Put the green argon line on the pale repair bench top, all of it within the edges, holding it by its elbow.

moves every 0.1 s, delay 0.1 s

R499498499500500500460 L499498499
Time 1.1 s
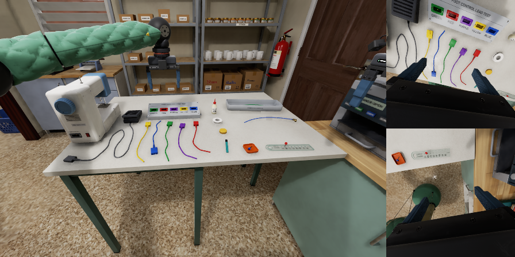C533 R629545351500600500599500515110e682500236 L469555422500600500599500516110e378519335

R496500506500502500460
R490503517501505500460
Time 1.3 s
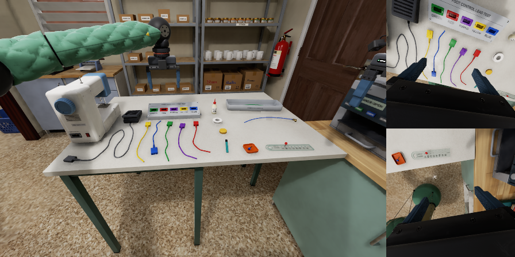C533 R629545351500600500599500515110e682500236 L469555422500600500599500516110e378519335

R485506526501506500460e501505540
R483507531500506501460e499504545 L499500499
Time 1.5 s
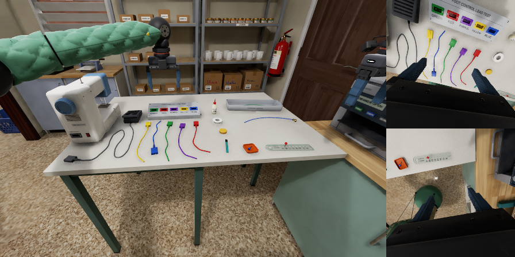C533 R626546356500600500599500511069e682499241 L469555422500600500599500516110e378519336

R483507532500506501460e497502544
R482506532501506500477e493496542
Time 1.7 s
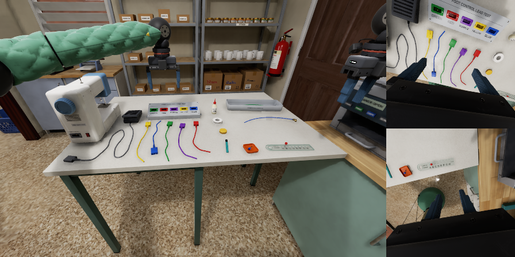C533 R623548364499600499600501506031e682500249 L469556422500600500599500516110e378519335

R483506531502506500500e486485538
R482506532501506501500e481476537 L499497497
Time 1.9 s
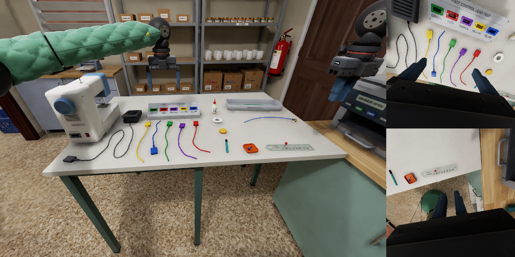C533 R619550371500600500600500502018e681500257 L469556422500600500599500516110e378519335

R480506536501507501500
R478508540502508501500
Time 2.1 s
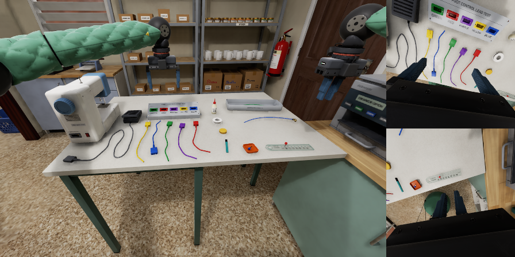C533 R615552378499600500600501497018e677495264 L469555421500600500599500516110e378519335

R476510545502509501500
R476509546501509501500
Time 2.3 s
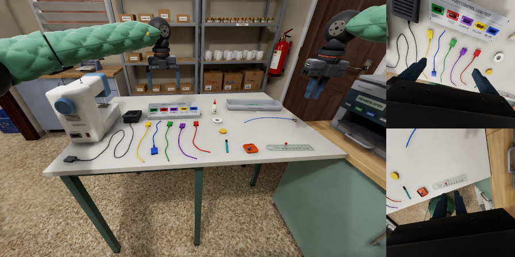C533 R610554388498600501599502490018e672489273 L469556421500600500599500516110e378518335

R476509546501510501500
R476509545502510501500
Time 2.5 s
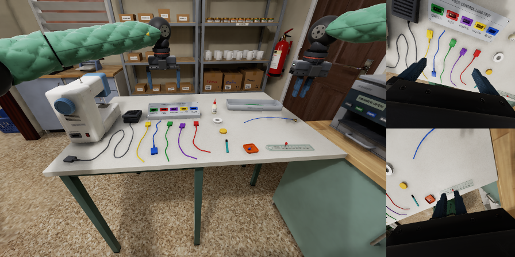C533 R605557399498600501598502483018e665484283 L470556421500600500599500516110e379518335

R475508546502510501500
R475508546502510501500
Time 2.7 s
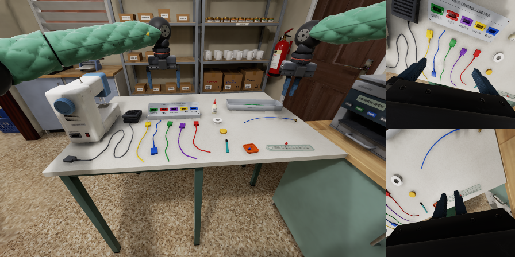C533 R600560409497600502597503475018e658480292 L470555421500600500599500516110e379518335

R475509546502510500500
R475509547502510500500e466510552
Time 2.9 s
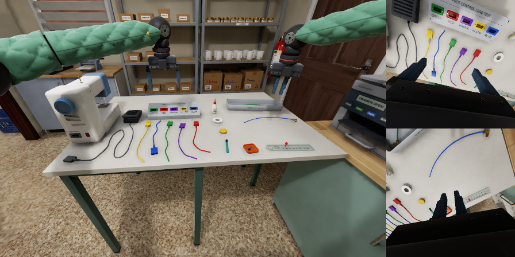C533 R595562419497600502595503468018e650478302 L470555421500600500599500516110e379518334

R475510548502510501500e472522553
R477511547502510501500e474527551
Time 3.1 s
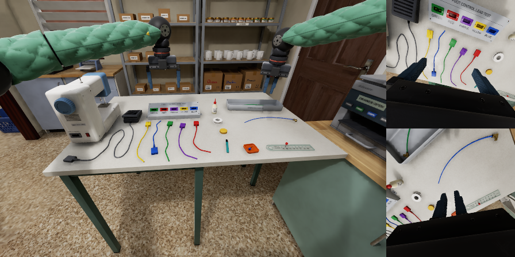C533 R590564430497600503592504461018e644479312 L470555421500600500599500516110e379518334

R476512547502511501500e467524551
R475514546502510501500e467528550
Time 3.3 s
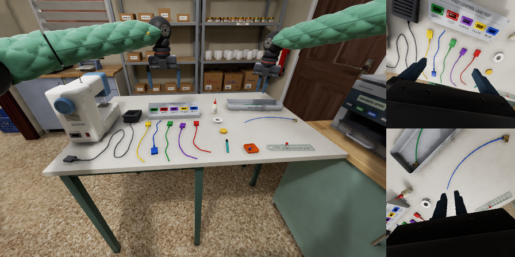C533 R585567440497600504588505454018e639484321 L470555421500600500599500516110e379518334

R475516545502510501500e465530548
R477519543502510501500e461527545
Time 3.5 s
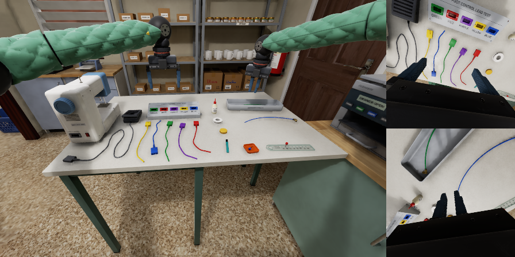C533 R580571451496600505585505447018e633489330 L470555421500600500599500516110e379518334

R479520539502509500500
R480521535502508500500
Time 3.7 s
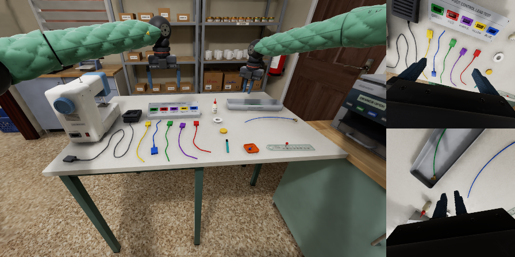C533 R575576460496600505580506440018e626493338 L470555421500600500599500516110e379518334

R484521528502508500500
R488521522501508501500e474530528
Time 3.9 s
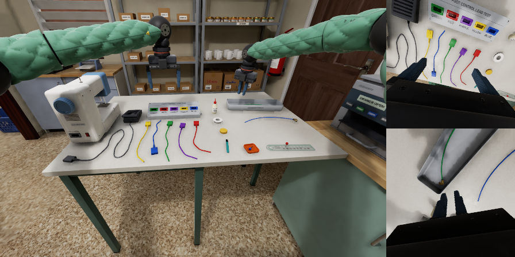C533 R571582467497600506576507436018e619497345 L470555421500600500599500516110e379518334

R492516515501507501500e485531521
R494512510501507500500e489529517
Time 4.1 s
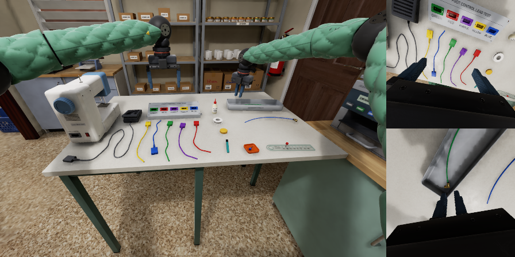C533 R569587472496600507572507431018e615501349 L470555420500600500599500516110e379518334

R497505504501505500500
R498500500501502500500
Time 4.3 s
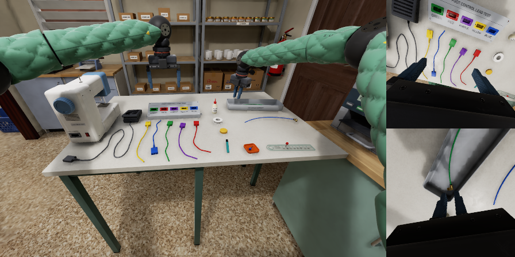C533 R568589474496600507569508428018e614506351 L470555420500600500599500516110e379518334

hold
hold
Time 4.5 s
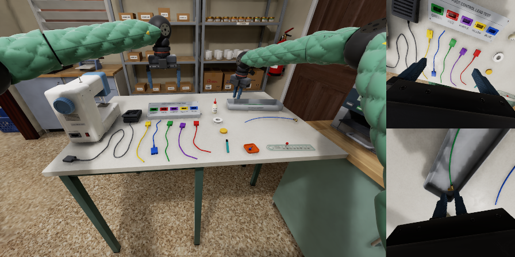C533 R568589474496600508568508427018e614506352 L470555420500600500599500516110e379518334

hold
hold
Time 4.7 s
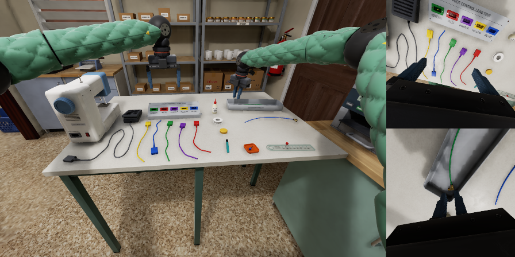C533 R568589474496600508568508427018e614506352 L470555420500600500599500516110e379518334

hold
R499496498
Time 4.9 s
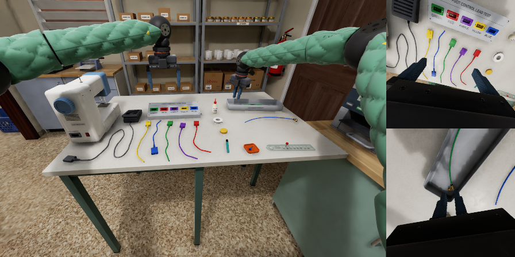C533 R568589474496600508568508427018e614506352 L470555421500600500599500516110e379518334

hold
hold
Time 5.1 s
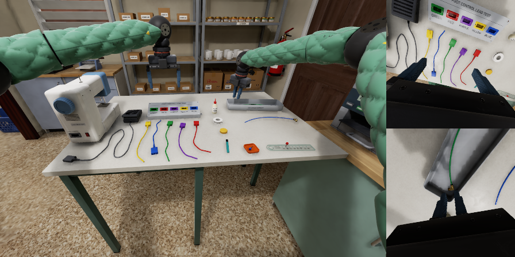C533 R568589474496600508568508427018e614506352 L470555420500600500599500516110e379518334

R500498498
hold
R500501500
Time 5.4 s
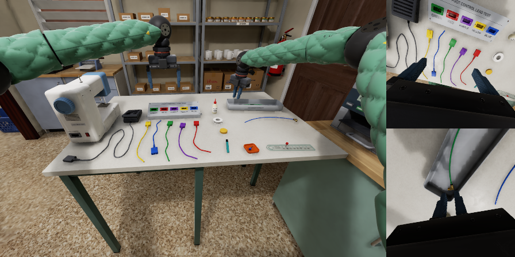C533 R568589474496600508568508427018e614506352 L470555420500600500599500516110e379518334

R501509502501500501500
R501518503
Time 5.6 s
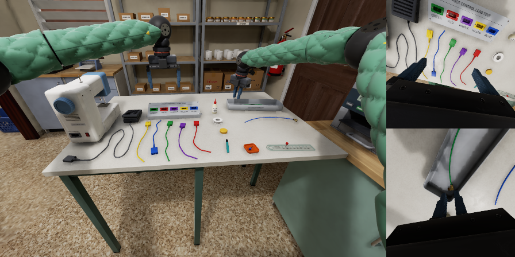C533 R568590474496600508568508427018e614506352 L470555420500600500599500516110e379518334

R502525502501500501500
R500527501502499501500
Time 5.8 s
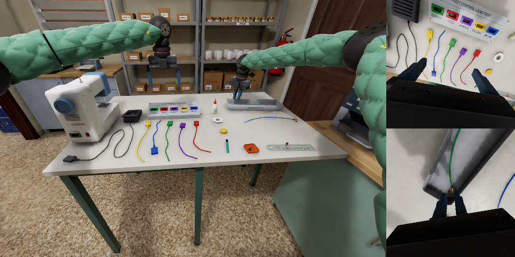C533 R569594475495600509568509427018e614509353 L470555421500600500599500516110e379518334

R500523500
R499515499
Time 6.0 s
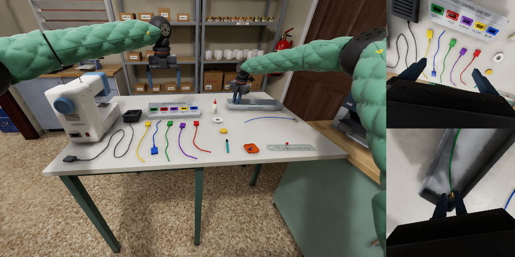C533 R569601476495599510568511428018e615512353 L470555421500600500599500516110e379518334

R499509498
R499504498
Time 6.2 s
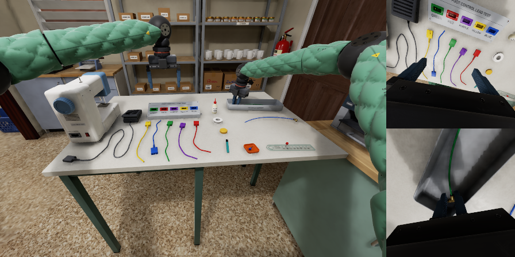C533 R569605476494599510569511428018e615514354 L470555420500600500599500516110e379518334

hold
R499499499
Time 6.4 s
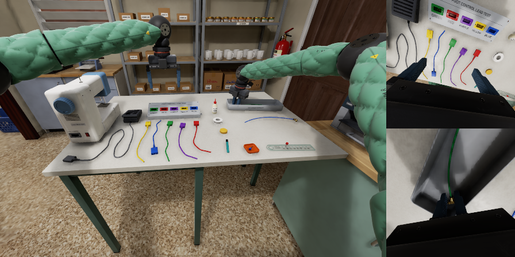C533 R569606476494599510569511428018e615514354 L470555420500600500599500516110e379518334

hold
hold
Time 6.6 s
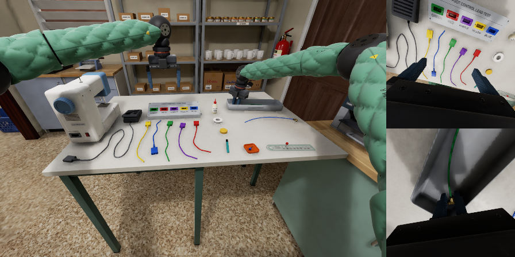C533 R569606476494599510569511428018e615514355 L470555420500600500599500516110e379518334

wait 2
R499497498
hold
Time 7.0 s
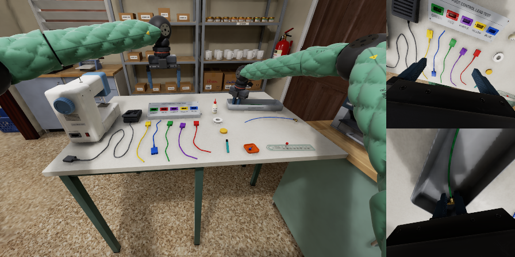C533 R569606476494599510569511428018e615514355 L470555420500600500599500516110e379518334

R499497498
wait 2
R499498499500500500482
hold
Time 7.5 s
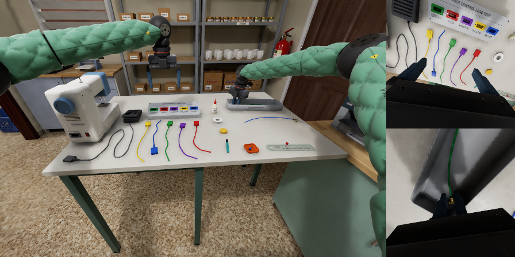C533 R569606476494599510569511428018e615514354 L470555420500600500599500516110e379518334

hold
hold
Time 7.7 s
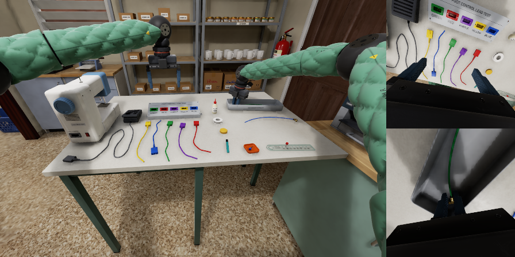C533 R569606476494599510569511428008e615514355 L470555420500600500599500516110e379518334

R500497499
R500492499
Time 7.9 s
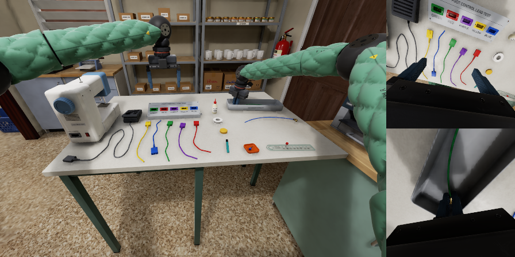C533 R569606476494599510569511428008e615514355 L470555420500600500599500516110e379518334

R499484498
R499475498
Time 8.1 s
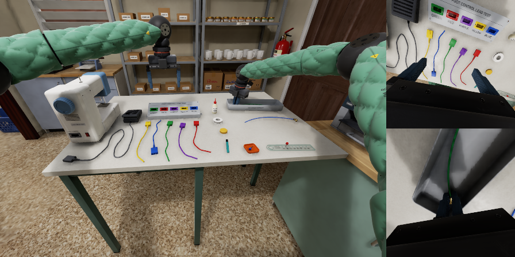C533 R569604476494599510569511428008e615514354 L470555420500600500599500516110e379518334

R499467498
R500460498
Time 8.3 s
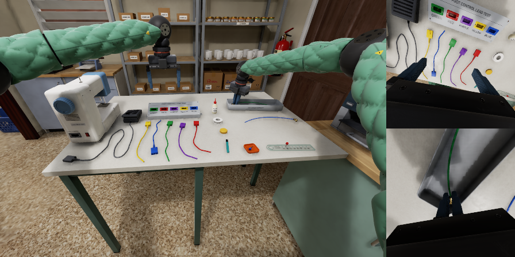C533 R569599475494599510569511428008e615512353 L470555420500600500599500516110e379518334

R500456498
R500457497
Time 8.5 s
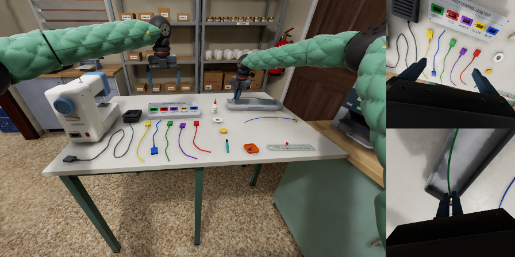C533 R569590475494599510569511428008e615508352 L470555420500600500599500516110e379518334

R500463494
R500471492
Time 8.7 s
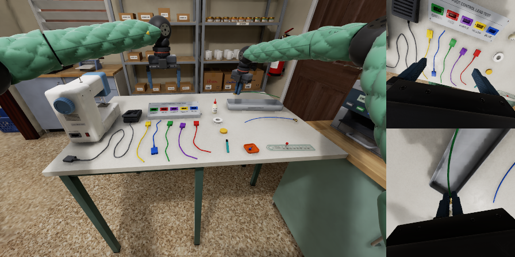C533 R569581475494599510569511428008e615505350 L470555420500600500599500516110e379518334

R500477492
R499485495
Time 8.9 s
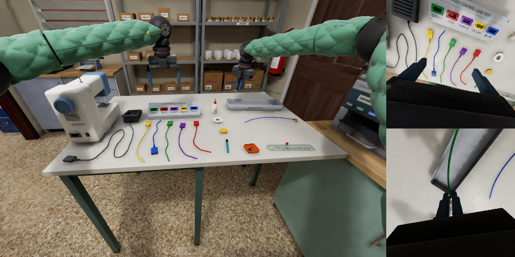C533 R569576473494599510569511428008e616502349 L470555421500600500599500516110e379518334

hold
hold
